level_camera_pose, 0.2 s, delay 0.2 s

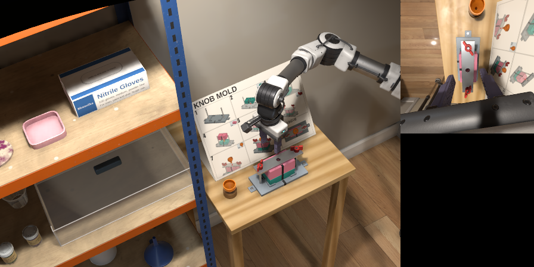R 94 1414 1191, 2 100 0, -65 1 76, 50. Base. Camera 1611, -7 75 66, 100 9 0
R523854548502600500435501576050 B500500500

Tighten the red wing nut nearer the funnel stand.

R515869544501600500408501539050
